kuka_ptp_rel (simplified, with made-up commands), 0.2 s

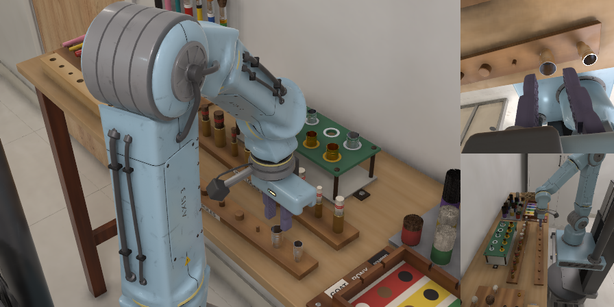R joints -24 -3 -3 139 -14 52 8, 311 96 75, 0 0 -100, 0 -100 0, 26. Torso joints 404. Base. Camera -193 -477 765, 48 64 -60, 78 -63 -5

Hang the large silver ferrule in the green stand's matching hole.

PTP_REL {A1 0.07, A2 -0.03, A3 -0.07, A4 0.14, A5 0.03, A6 -0.14, A7 -0.09}
